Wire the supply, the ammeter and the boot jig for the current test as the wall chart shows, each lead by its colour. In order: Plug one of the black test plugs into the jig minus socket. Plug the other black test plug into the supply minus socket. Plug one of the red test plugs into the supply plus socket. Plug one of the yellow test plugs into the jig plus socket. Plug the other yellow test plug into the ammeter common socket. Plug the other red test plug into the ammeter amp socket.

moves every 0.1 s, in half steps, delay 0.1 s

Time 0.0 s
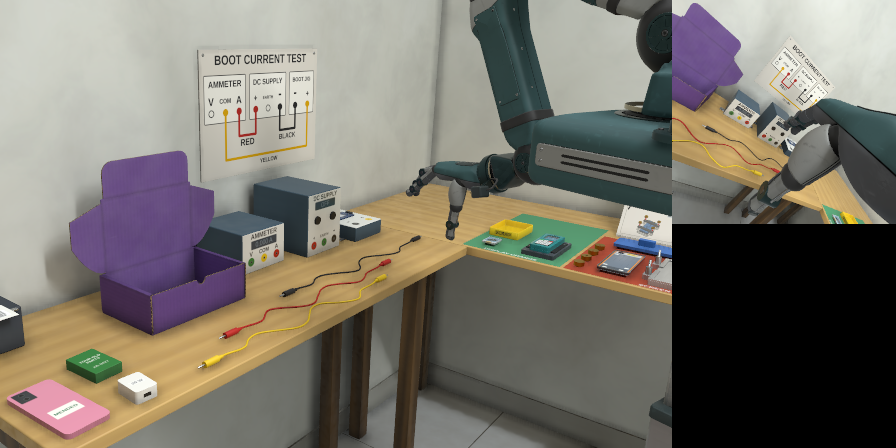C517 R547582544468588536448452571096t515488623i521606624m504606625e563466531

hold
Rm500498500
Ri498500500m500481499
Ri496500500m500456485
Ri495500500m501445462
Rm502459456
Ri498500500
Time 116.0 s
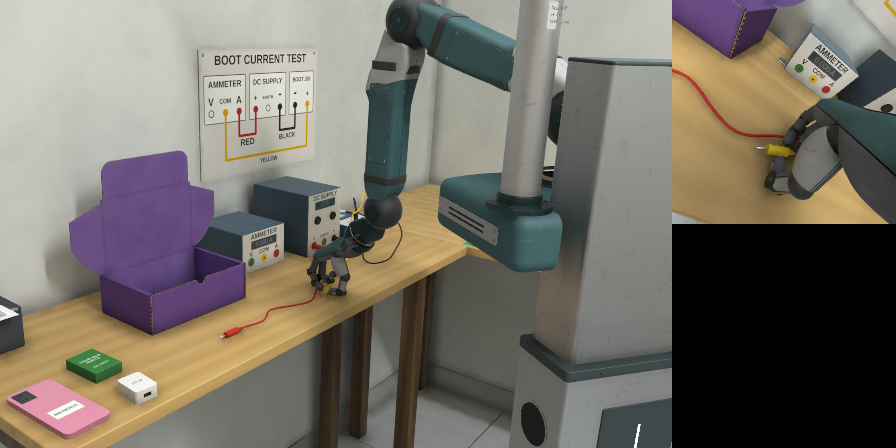C517 R500639580493600494429500571012t517528606i518566608m506543574e534499559

hold
Rt500505500i500495500
hold
Ri501495500
Ri501495500
Ri500495500
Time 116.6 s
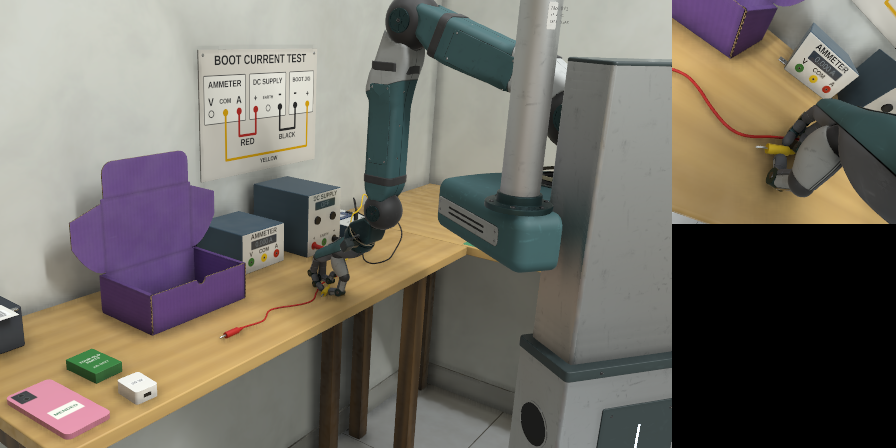C517 R500639580493600494429500571006t517532606i518562608m506543574e534499559

Rt500498500i500495500
Rt500496500i500495500
Rt500501499i500498499m500500499
Rt501504498i501498498m500500497
Rt501505499
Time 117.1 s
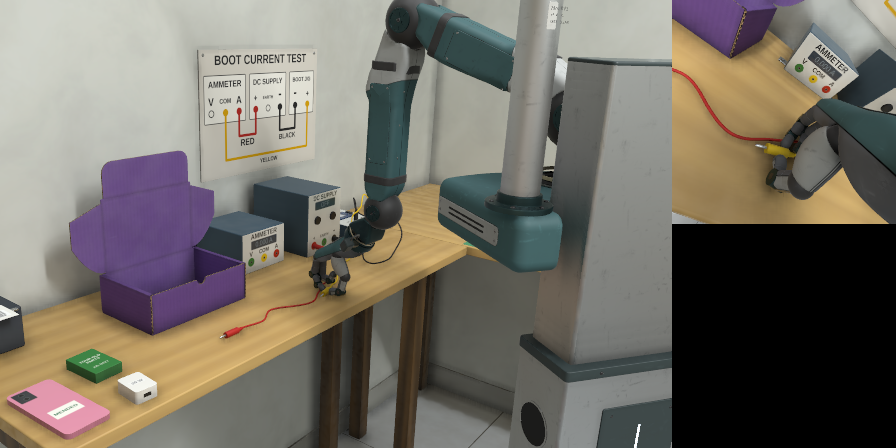C517 R500639580493600494429500571005t517530606i518557608m506543574e535499559

R500498500i500498499m500500497
R500494500m500500497
R500488500m500500497
R500482500t500502499m500500497
R500478500i501497499m500500497
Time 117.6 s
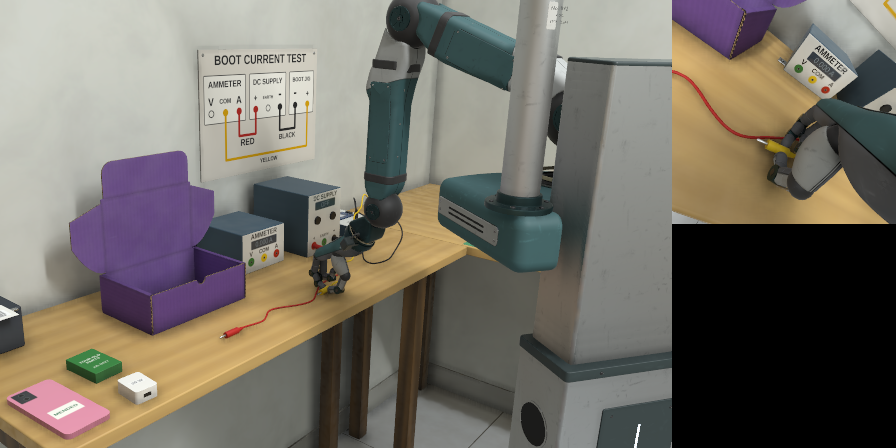C517 R500638580493600494429500571002t518534606i519557607m507543569e535498559

R500476500t500502499m500501498
R500478500
R500482500
R500488500
hold
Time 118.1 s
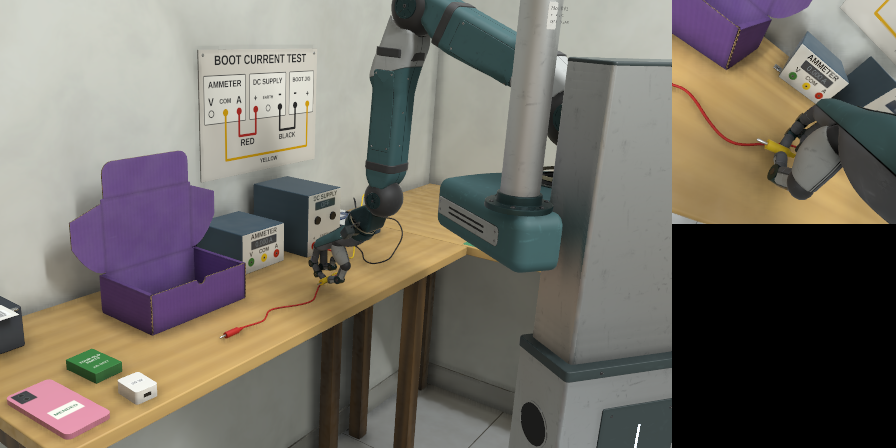C517 R500632580493600494429500571002t518534606i519557607m507544567e537493557

hold
hold
R500494500498502499500
R499486502493506500500
R498480503490514500500
R495476507484520501500
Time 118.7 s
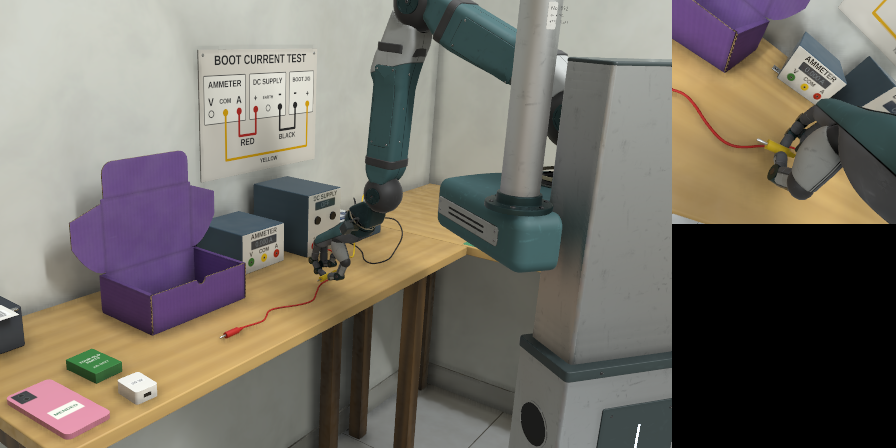C517 R500630580493599492431501572002t518534606i519557607m507544567e538491557

R492474511482524502500
R487474515479528502500
R484478520477532501500
R482484522477532501500
R482490522479532502500
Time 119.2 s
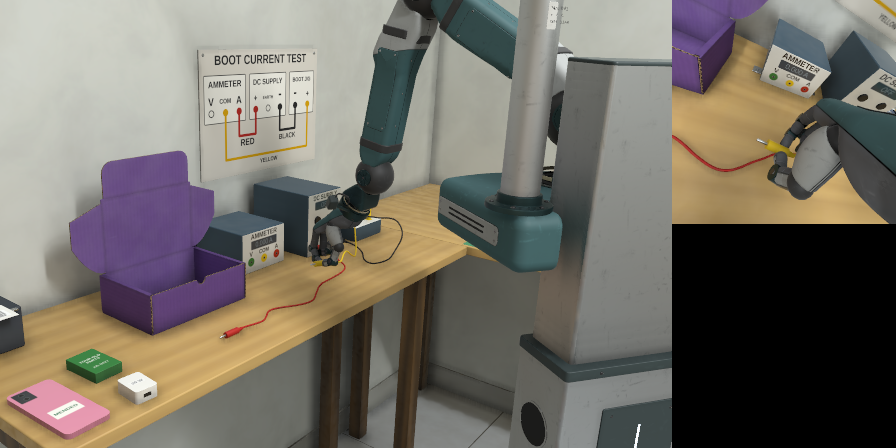C517 R497624582488597477449514585002t518534606i519557607m507544567e541486555

R482494522480534501500
R481496523480534501500
R480498522480534501500
R481500521481534499500
R484502520481534499500
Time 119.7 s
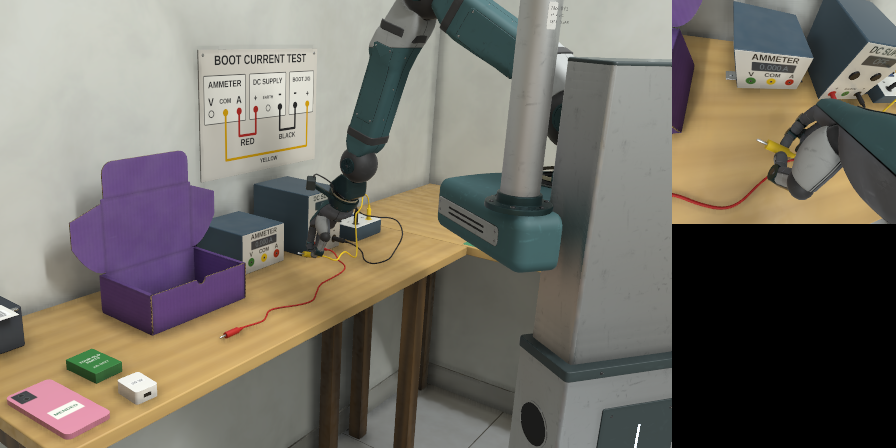C517 R491622588477590463479532592002t518534606i519557607m507544567e541487557

R484504520482534497500
R484504520482534497500
R482506519482534497500
R482506519484536499500
R481508521485536497500
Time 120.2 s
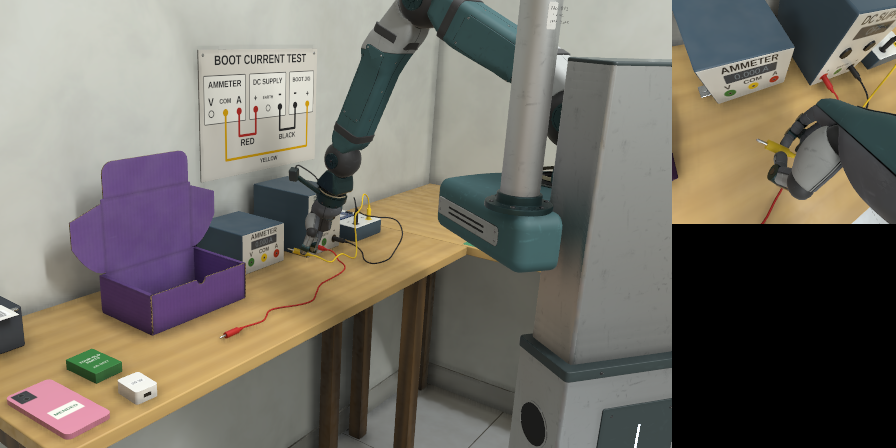C517 R486623592467585458505546588002t518534606i519557607m507544567e540491559

R482508519483536496500
R482510519486536495500
R482512519486536495500
R480512522487536494500
R478514521487536494500
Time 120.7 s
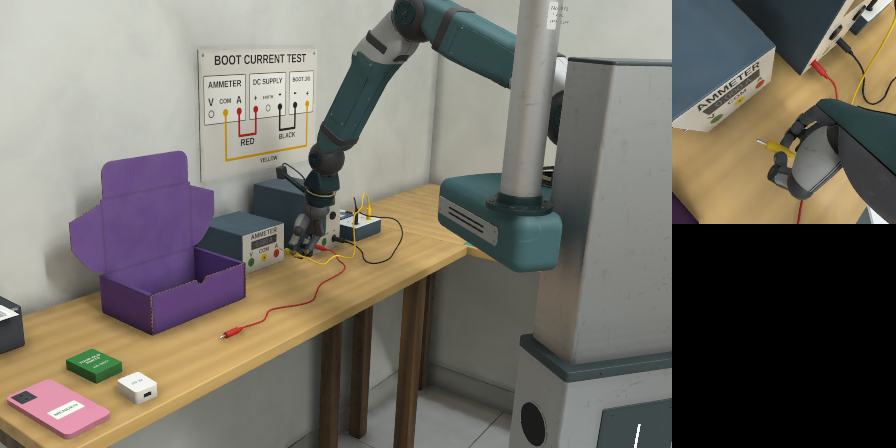C517 R481626597456580459535557574002t518534606i519557607m507544567e537497561

R479518520489534492500
R479520520490534493500
R479520520492530494500
R481520516493524495500
R483520515495514497500
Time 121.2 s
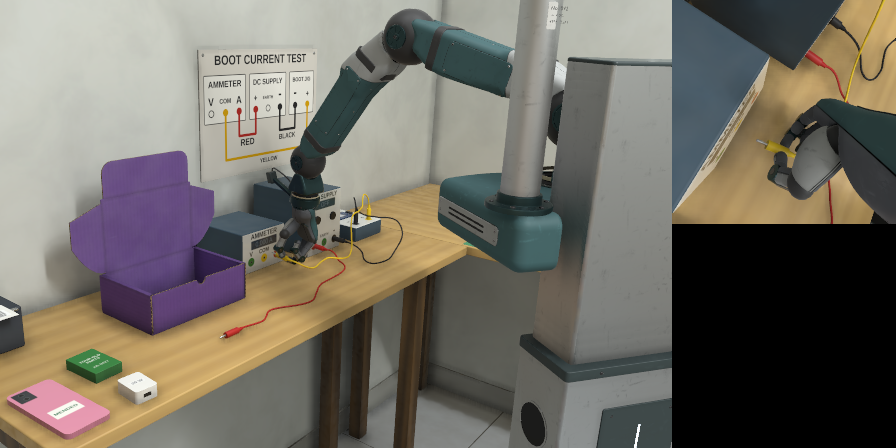C517 R475630603449579465558561554002t518534606i519557607m507544567e534508563

R485520511498506499500
R490512508
R498504503
hold
hold
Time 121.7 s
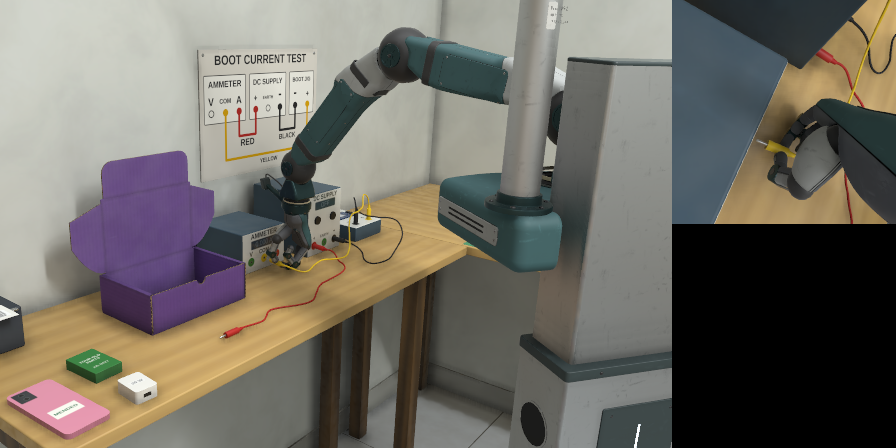C517 R472634605448579467563561549002t518534606i519557607m507544567e532514564

R495500504
R490500508
R490500508
R494498505
R495498504
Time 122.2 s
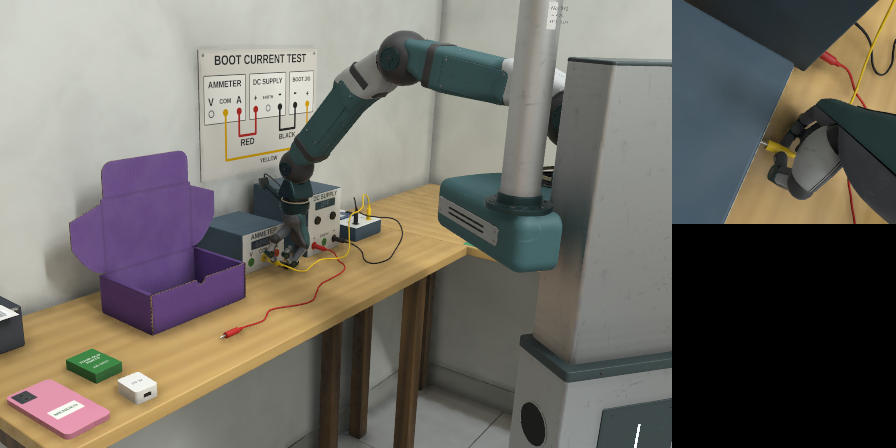C517 R470634606448579467563561549002t518534606i519557607m507544567e532516564

R495500504
R495500504
R495500504
hold
Rt502502499i500497499
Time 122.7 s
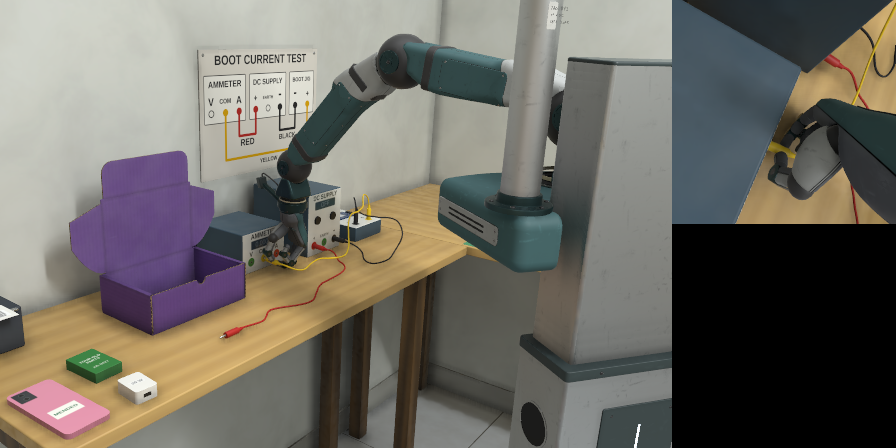C517 R469634607448579467563561549002t517534606i519557607m507544567e532518564

hold
hold
R499498502502502501500t502508497i501493497
R498498503502504504500t503515492i503486492
R498498503504504505500t503522487i504481487m500500499
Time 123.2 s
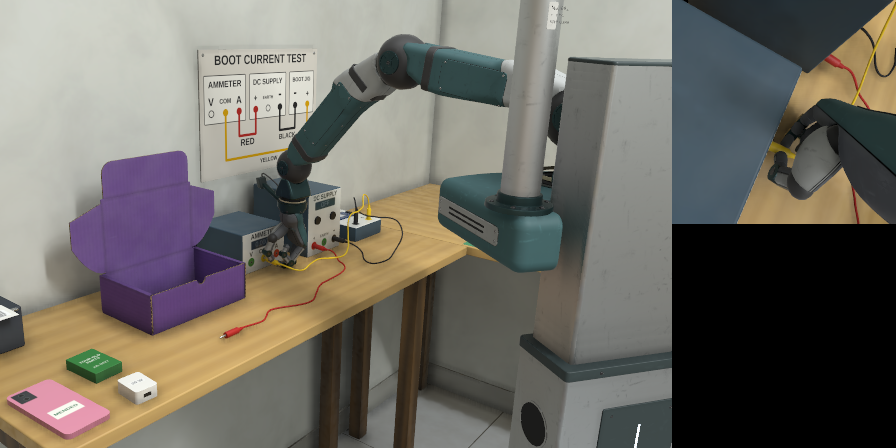C517 R469634607448579468563561548001t518534606i519557608m507544567e532517564

R499498504504506505500m500500498
R499500504504506505500t504522486i505481486m500500497
R499500504504506505500m500501498
R493498507m500501498
R486498512
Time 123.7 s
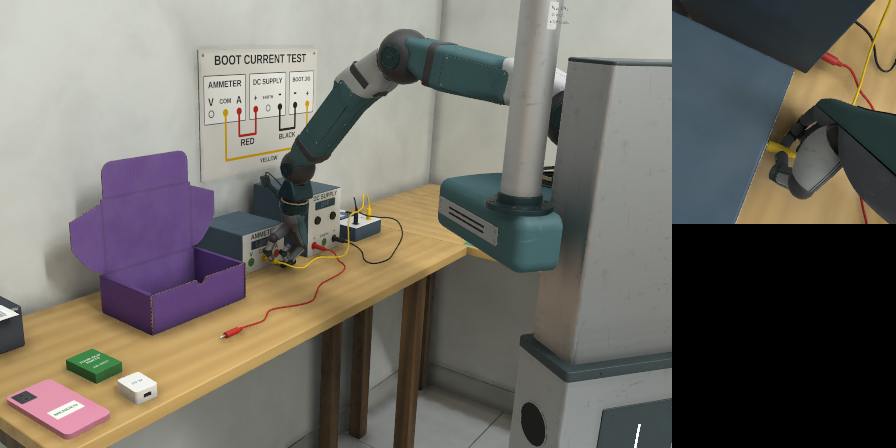C517 R469634608443577473562562548000t517535606i519556607m507544564e532515564

R483500515
R483500515
R481498516
R481496516
R484494513t505521486
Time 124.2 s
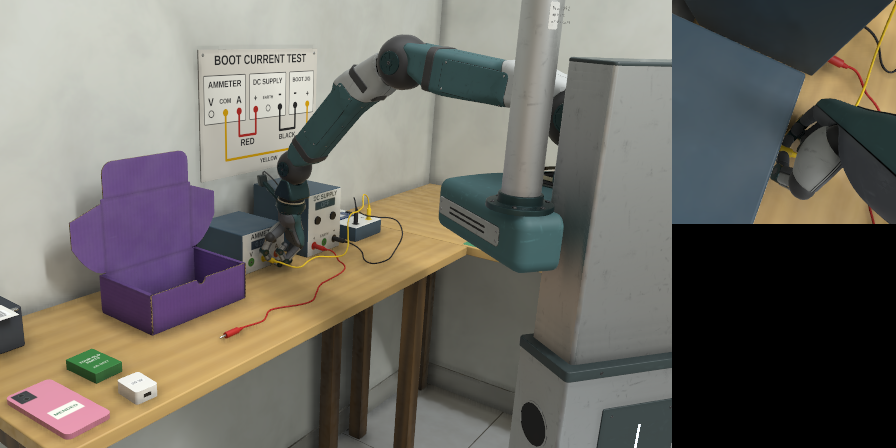C517 R466634609443577473562562547000t516536606i519556607m507545563e532518564

R484494513
hold
hold
hold
R494496505
R502498501
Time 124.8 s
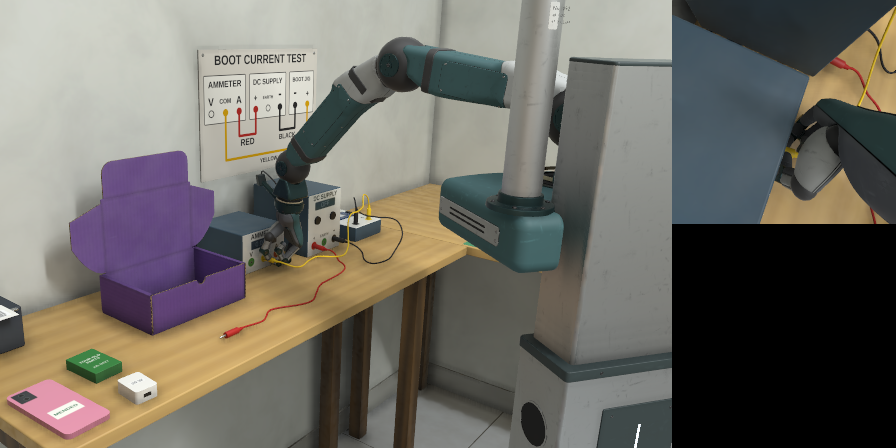C517 R466634610443577473562562547000t513537605i519556607m507545563e531519564

R504498501
R506498499
R506498499
hold
R506500499
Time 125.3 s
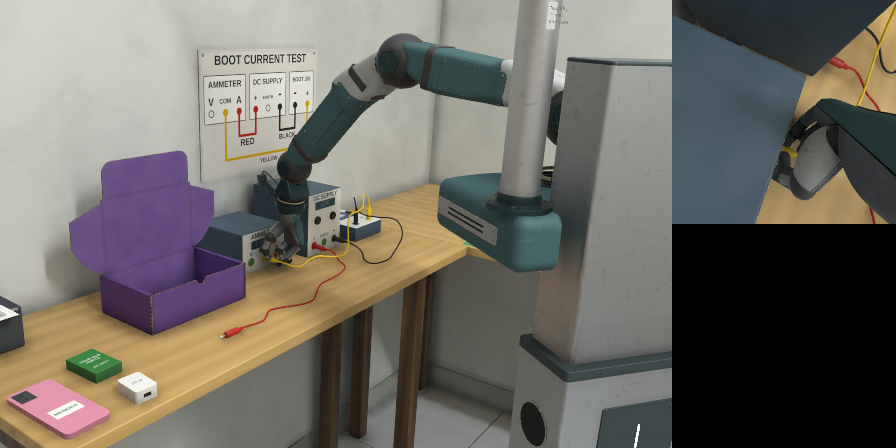C517 R466634610442577473562563548000t515536606i519556607m507545563e532517564

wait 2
Rt502511494i502489494
Rt499500500i500499500
Rt500498500i499502500
Rt500496501i499504500
Rt500492500i498509499m500499503
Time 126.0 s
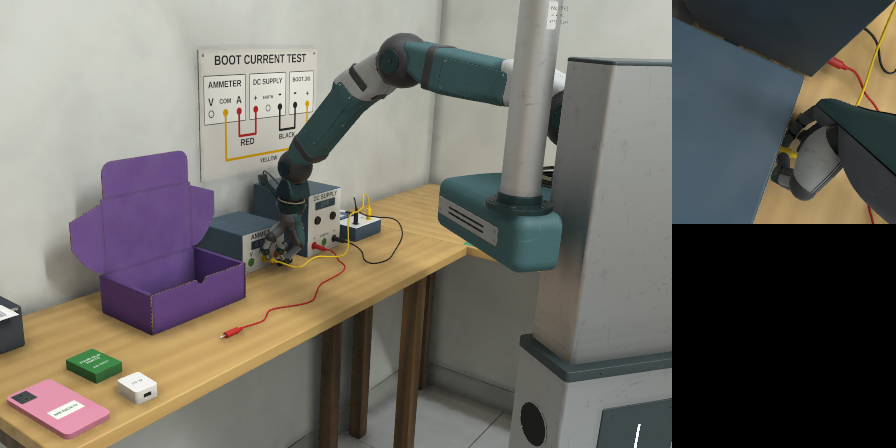C517 R467634610442577473562563548002t515535606i519557608m507545563e532517564

Rt501491501i498509499m500499506
Rt502496500i498506500
Ri500501500m500500506
R503492502t502502499m500500505
R508480506500502500500m500499505
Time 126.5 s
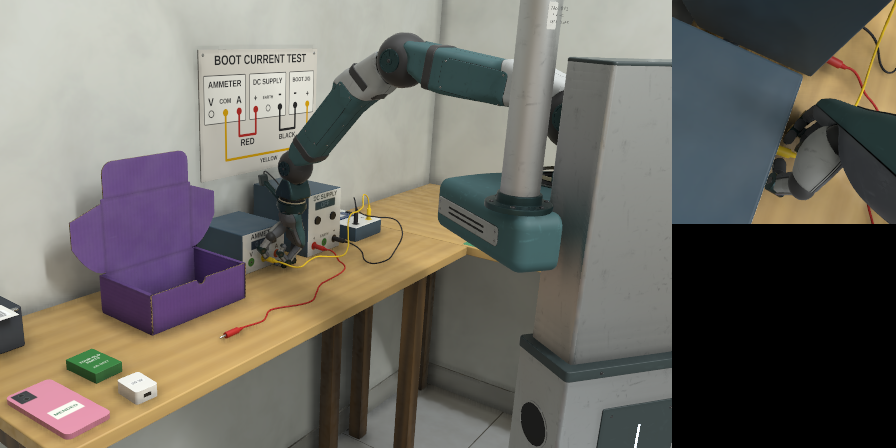C517 R467634609442577473562563548013t516527607i517566607m507544570e532516564

R515466503502498501500
R518458491503492502500
R521458470507484505500
R518462449508476506500
R515470437511468505500
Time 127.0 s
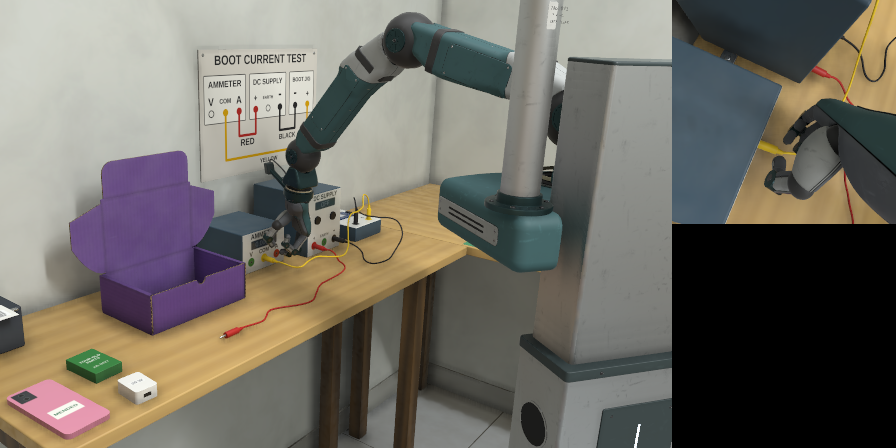C517 R471625606442577472556562554011t517528606i518565607m507543574e535502561

R512476433511466505500
R510480434511466505500
R507484437511466505500
R506486439513464506500
R503488439514464505500
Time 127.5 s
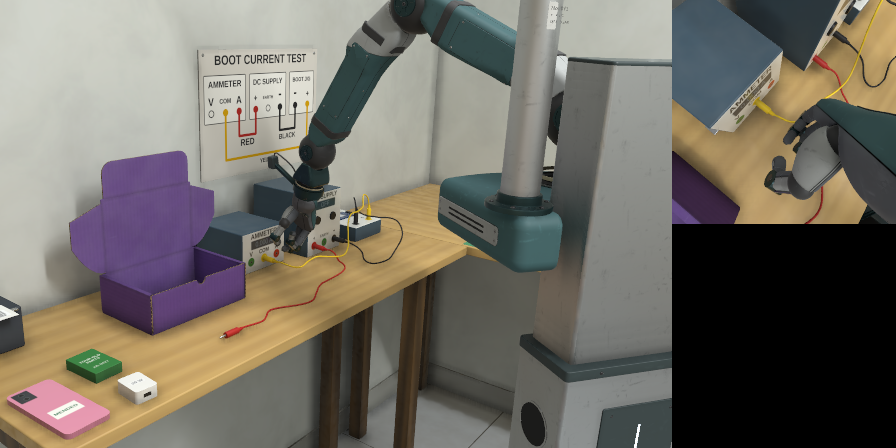C517 R474619591448577464536558573011t517528606i518565607m507543574e536492555

R504490442514466505500
R504492442514466505500
R502490445514468505500
R500492444514468505500
R500494444514466505500
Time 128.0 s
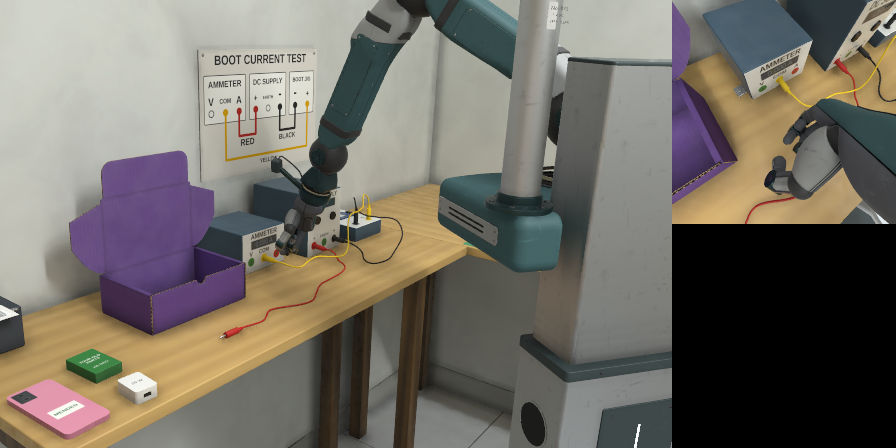C517 R475616574457580458505548587011t517528606i518565607m507543574e536484547

R498496443514466505500
R497496444514466505500
R496498443515466506500
R494500445515468506500
R490502444515468506500
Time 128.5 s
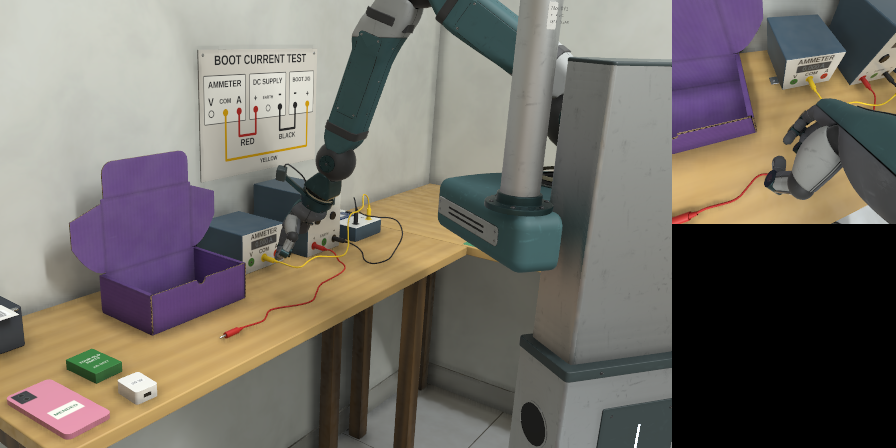C517 R475616560466584458476535590011t517528606i518565607m507543574e535482540

R487504445515466506500
R486508446515468506500
R484510445515468506500
R483512444515468506500
R480512445515468506500
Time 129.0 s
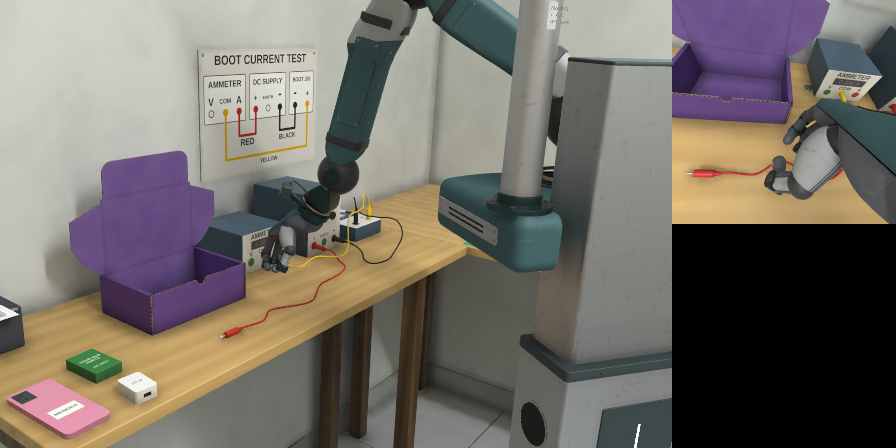C517 R472618547474589462448521583011t517528606i518565607m507543574e530484534

R478514444515468506500
R475520441515468506500
R472524442517468507500
R473528447515470506500
R474532453513474506500
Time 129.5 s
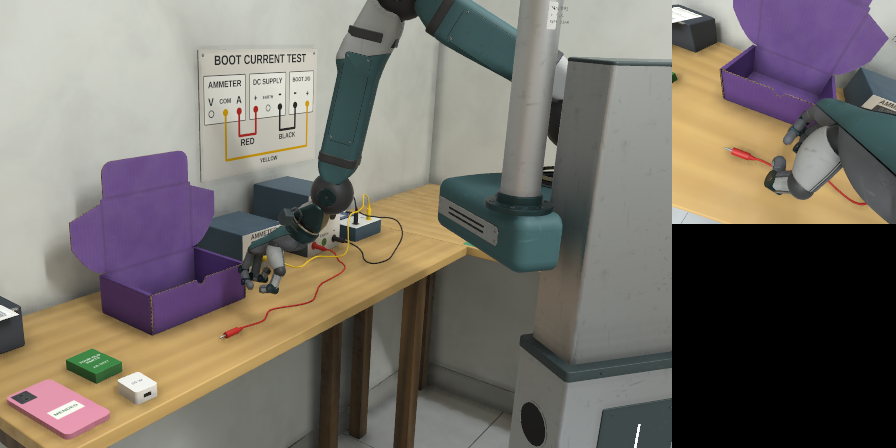C517 R466623533480593469425506566011t517528606i518565607m507543574e524490527

R477534462508482506500
R483532476505490503500
R489524488502494501500
R495512494
hold
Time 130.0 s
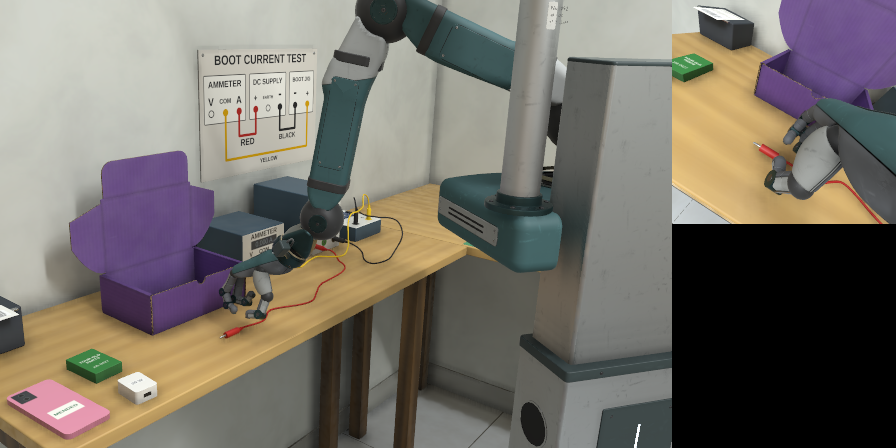C517 R462630527481594472418501557011t517528606i518565607m507543574e520497524

hold
hold
R492510501t500499500i500501500
R485522504
R485530504
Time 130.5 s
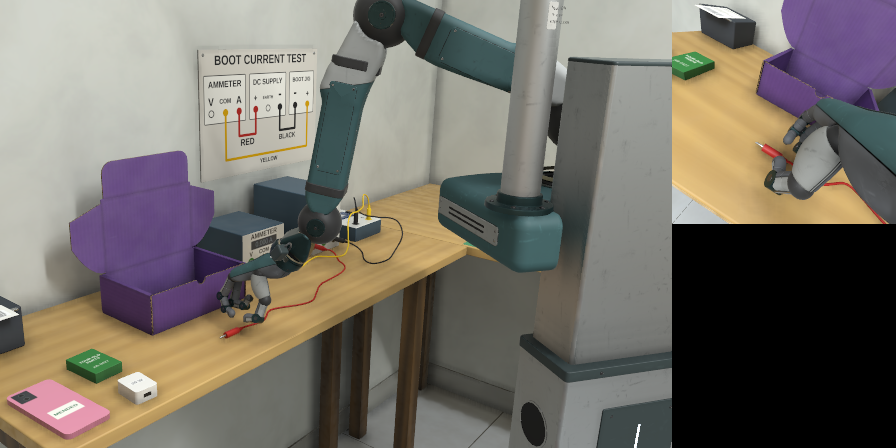C517 R461632526481594472417500556012t517528606i518566607m507543574e519498524

R492532504
R497526500
R499518502
R502510501
hold
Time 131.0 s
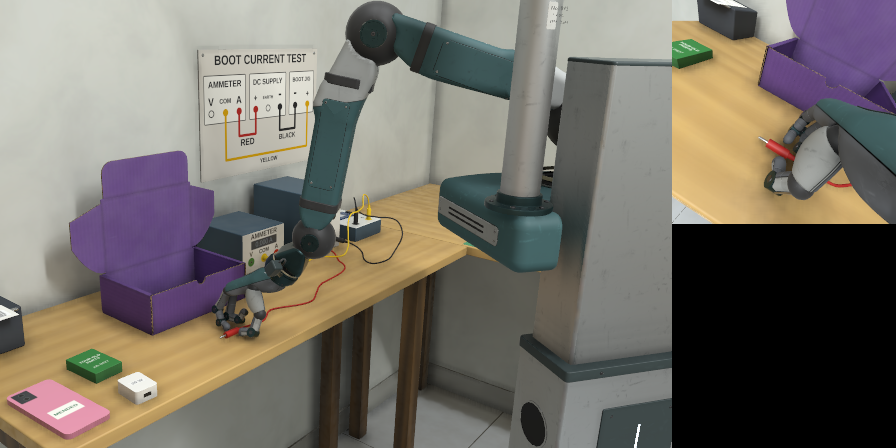C517 R459639527481594472417501556013t517527606i518566607m507543574e517505524

hold
Rt500505500i500495500
R500500500
hold
Ri500495500
Rt500501500
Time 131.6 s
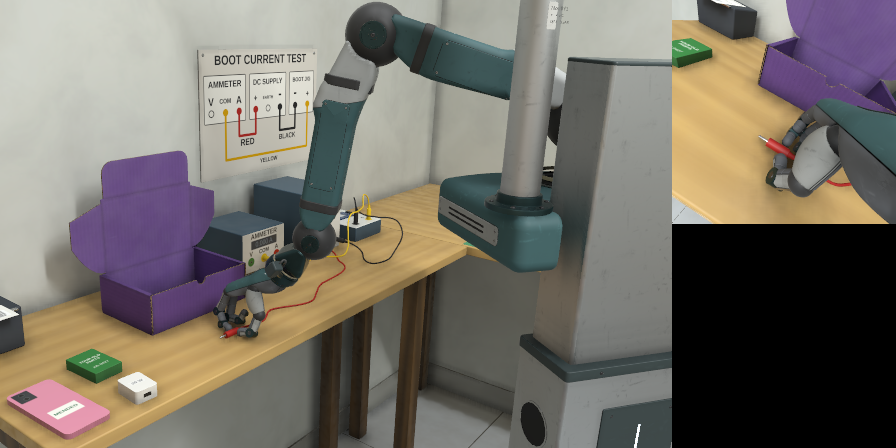C517 R459639527481594472417500556005t518532606i518561608m507543574e517505524

Rt500502500i500495500
Rt500503500i501495500
Rt500504500i501495500
Rt500500499i500499499
Rt500501498i500499498m500500497
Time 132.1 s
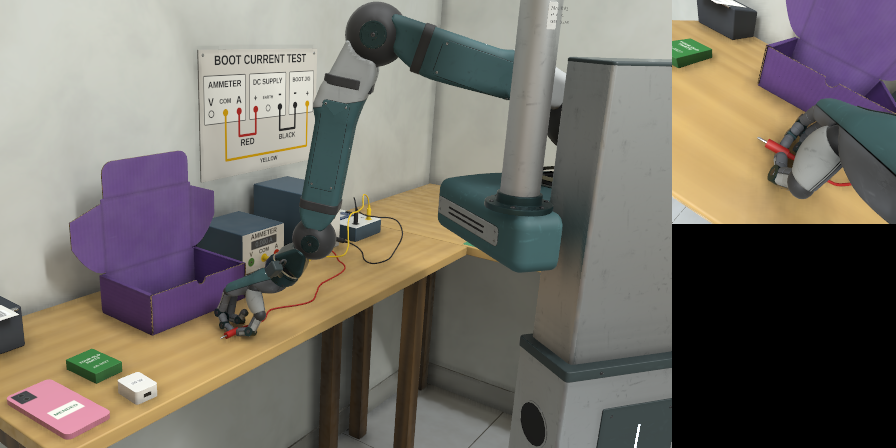C517 R459639527481594472417500557001t517534607i519557609m507543574e517505524

R500500500
R500496500t501503499i501497499m500500497
R500490500m500500497
R500484500m500500497
R500480500m500500497
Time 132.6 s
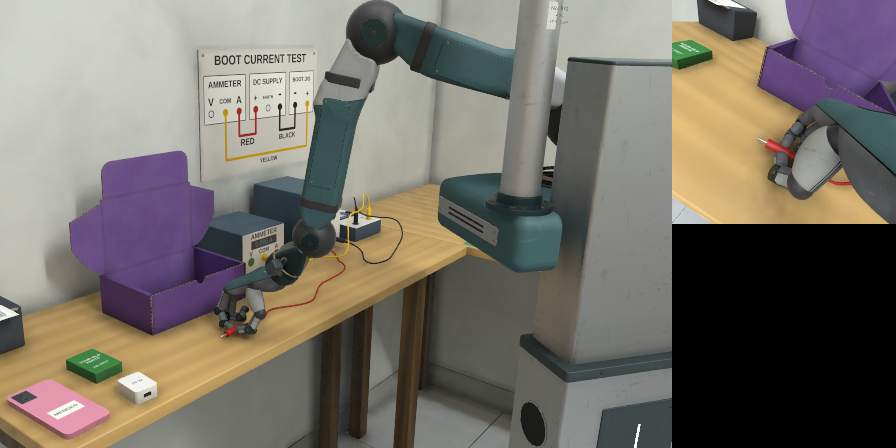C517 R459638527481594472417500556001t518534606i519557608m507543570e517505524

R500478500
R500476500m500501498
R500478500
R502484501500500500500
R500490500
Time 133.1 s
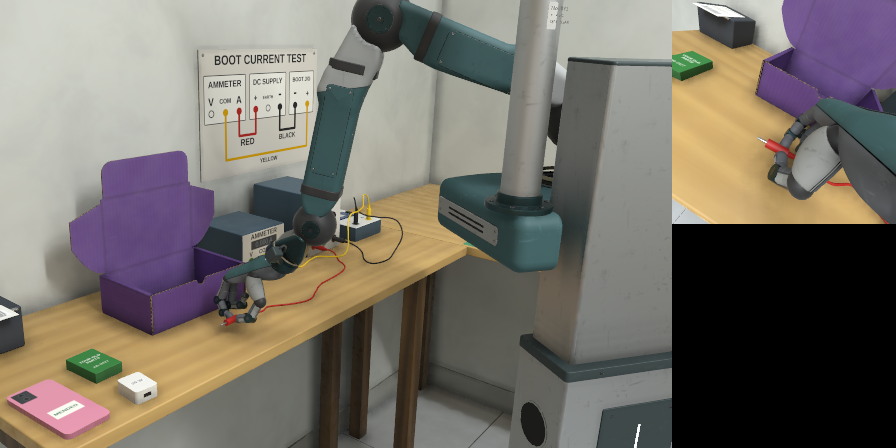C517 R459632527481594472418500557001t518534606i519557608m507544566e519499524

hold
hold
hold
R504486505497504500500
R509472511496508499500
R521462526492514497500
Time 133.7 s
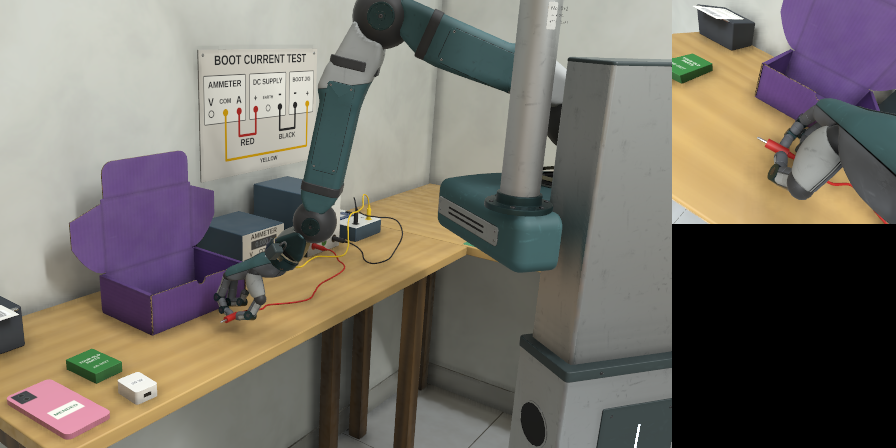C517 R459630528480594471419501558001t518534606i519557608m507544566e520496524

R530460541489522495500
R537464552485528494500
R538468558485532494500
R538474561485532494500
R537480562485534494500
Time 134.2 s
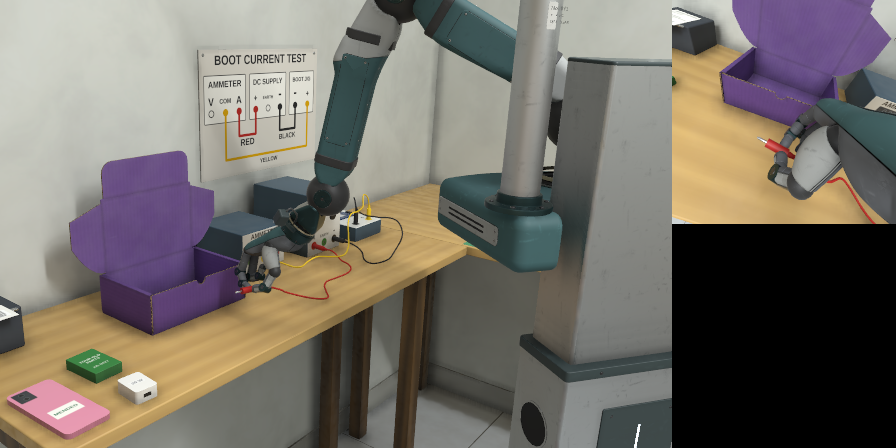C517 R466621537478591466432510572001t518534606i519557608m507544566e526488530

R535484561485534494500
R531486561485534494500
R531490561485534494500
R528492561485534494500
R525496562486534495500
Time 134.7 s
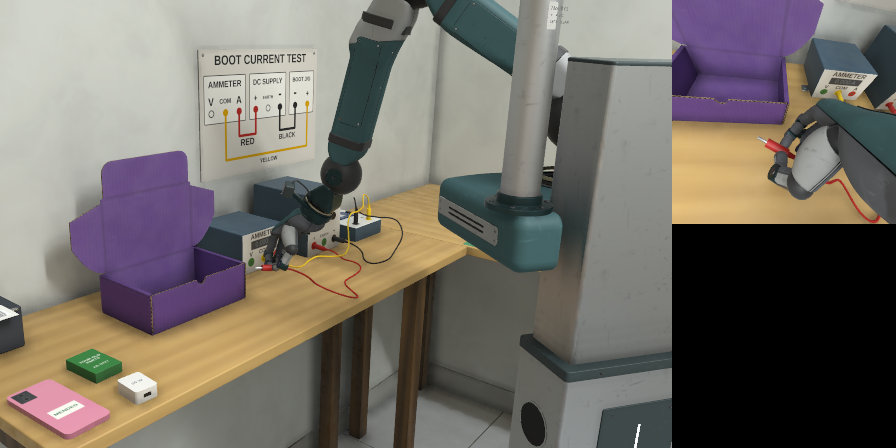C517 R475617552470587461458525587001t518534606i519557608m507544566e533482537

R520498563485534497500
R516502565485534497500
R515504566485534497500
R513508565485534497500
R510512566485534497500
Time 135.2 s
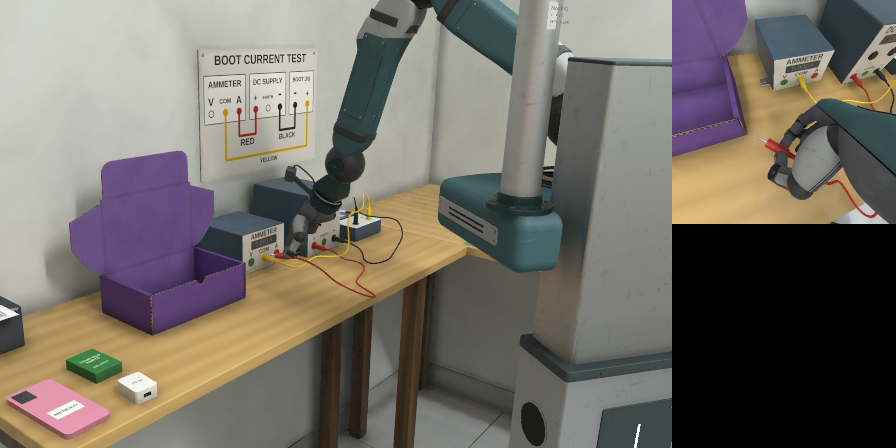C517 R479616568460583460487538592001t518534606i519557608m507544566e537482545

R508516569486534495500
R507516571485534497500
R507518571487534498500
R506520572487536498500
R505524574488536496500
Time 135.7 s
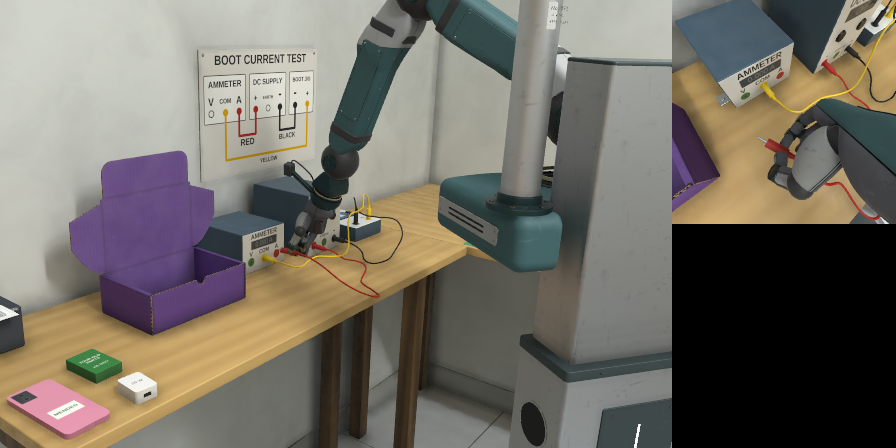C517 R481621587450579464519551584001t518534606i519557608m507544566e538490555

R502526577488534496500
R500530580488534496500
R498532579490532498500
R495534570491526499500
R493532556494520498500
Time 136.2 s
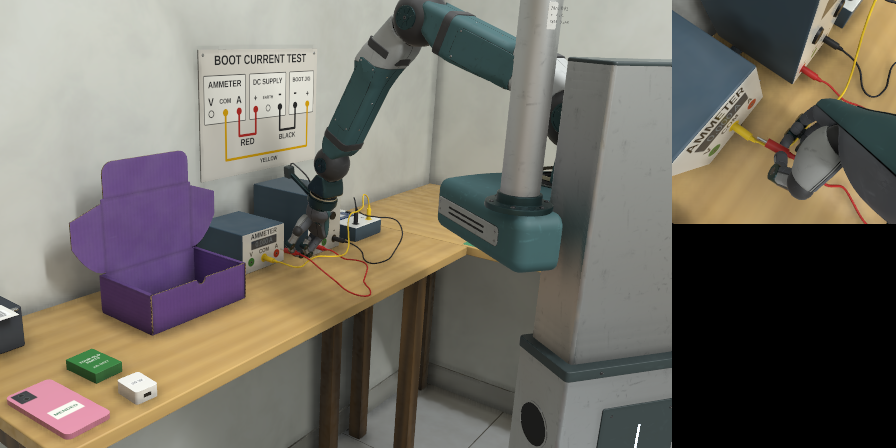C517 R480628605442577471543558569001t518534606i519557608m507544566e538500563

R493528539
R493520524500504500500
R495512511
hold
hold
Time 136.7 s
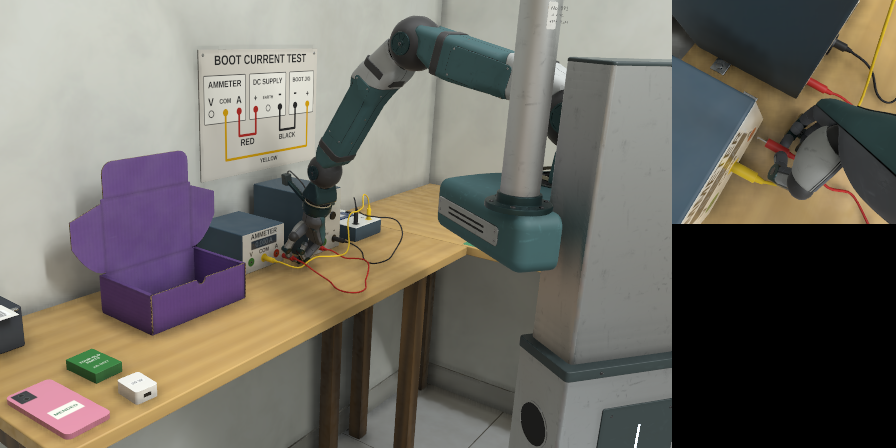C517 R478634614441576474549560563001t518534606i519557608m507544566e537510568

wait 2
R499498502502500501500
R495496504
R495498504
R495500504
R495500504
